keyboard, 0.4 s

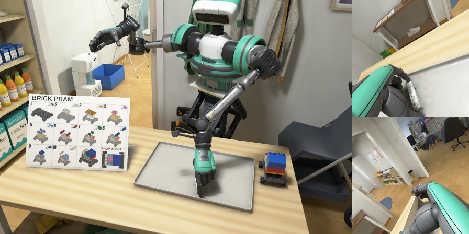R -299 296 1169, 6 34 -94, -100 3 -5, 96, tips 15 -12 123, 21 106 124, 4 106 125, -13 107 122, -28 104 102. L 97 706 763, -1 100 1, -5 -1 100, 50, tips 15 -2 124, 15 -92 125, 6 -43 74, -10 -40 66, -21 -39 60. Camera 732, 1 48 88, 100 -2 0

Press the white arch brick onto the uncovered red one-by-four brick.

L> x27 thumb 2 -24 -2 index 2 24 -2 middle 0 0 -3 ring 0 0 -3 little 0 0 -3
